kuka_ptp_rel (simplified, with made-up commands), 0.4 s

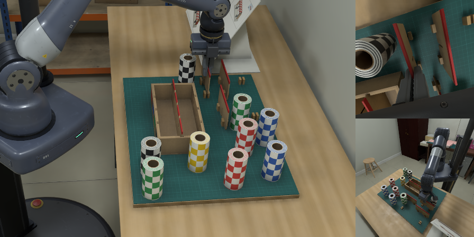R joints -60 48 67 0 65 -74, 328 475 958, 0 1 -100, 71 70 0, 2. Torso joints 528. Base. Camera 1031 -662 1861, -44 63 -63, 79 61 6

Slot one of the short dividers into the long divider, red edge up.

PTP_REL {A1 1.09, A2 -7.81, A3 2.93, A4 0.49, A5 4.34, A6 14.32}
GRIP(0.4)
